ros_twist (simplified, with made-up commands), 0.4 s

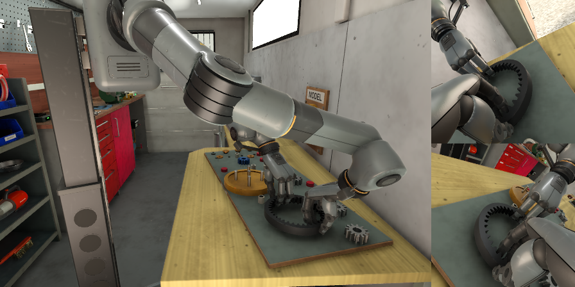R 427 -447 894, -1 0 -100, -9 100 0, 13, tips 17 34 123, 25 63 124, 6 63 124, -13 40 62. L 412 -295 895, 0 0 -100, -10 99 0, 12, tips 16 -33 123, 25 -62 125, 6 -61 125, -13 -41 57. Base. Camera -20 -846 1278, 38 88 -29, 92 -40 -2

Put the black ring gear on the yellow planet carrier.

right_twist: {linear: {x: 0.003, y: 0.070, z: 0.128}, angular: {x: 0.00, y: 0.00, z: 0.03}}
right_gripper: {position: 0.000}
right_thumb: {thumb_x: 0.000, thumb_y: 0.000, thumb_z: 0.000}
right_index: {index_x: 0.000, index_y: 0.000, index_z: 0.000}
right_middle: {middle_x: 0.000, middle_y: 0.000, middle_z: 0.000}
right_ring: {ring_x: 0.000, ring_y: 0.001, ring_z: -0.008}
left_twist: {linear: {x: -0.003, y: 0.070, z: 0.128}, angular: {x: 0.00, y: 0.00, z: 0.03}}
left_gripper: {position: 0.000}
left_thumb: {thumb_x: 0.001, thumb_y: 0.000, thumb_z: -0.002}
left_index: {index_x: 0.000, index_y: 0.000, index_z: 0.000}
left_middle: {middle_x: 0.000, middle_y: 0.000, middle_z: 0.000}
left_ring: {ring_x: 0.000, ring_y: -0.002, ring_z: -0.003}
cmd_vel: {linear: {x: 0.000, y: 0.000}, angular: {z: 0.000}}
